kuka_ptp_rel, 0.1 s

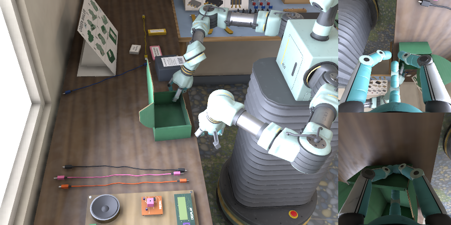R joints 86 26 -97 102 -143 94 91, 555 -93 838, 33 -1 -94, -73 63 -26, 4, tips 0 -9 145, 6 -2 144, -10 9 146. L joints 101 61 -94 106 -93 90 51, 469 252 975, 3 -42 -91, 83 52 -21, 17, tips 0 17 147, 14 -8 147, -14 -8 146. Torso joints 305. Base. Camera 692 1113 1892, -7 -72 -69, -100 7 3

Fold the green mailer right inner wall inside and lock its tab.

R: PTP_REL {A1 0.05, A2 0.17, A3 -0.01, A4 0.23, A5 0.00, A6 0.04, A7 0.03}
R: GRIP(17.0)
L: GRIP(16.7)
